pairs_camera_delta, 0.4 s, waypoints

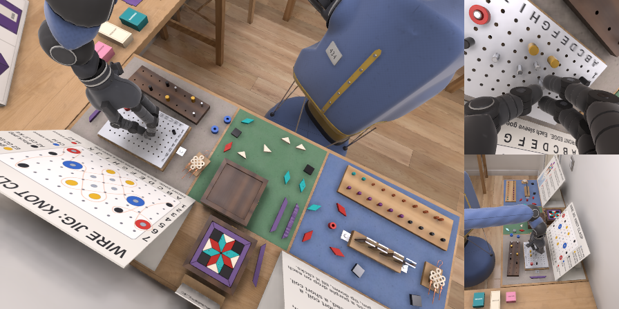R -235 -68 622, 16 46 87, 99 -10 -12, 0, tips 0 -10 176, 15 11 178, -15 6 177. Base. Camera 634, 6 -34 -94

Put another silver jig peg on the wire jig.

position x=+0 y=+1 z=+4 rotation rx=-0.1 ry=-0.2 rz=+0.1 thumb thumb_x=+0 thumb_y=+3 thumb_z=-1 index index_x=+0 index_y=-5 index_z=-2 middle middle_x=+0 middle_y=+1 middle_z=+0 | base forward=+0 left=+0 turn_left=+0.0
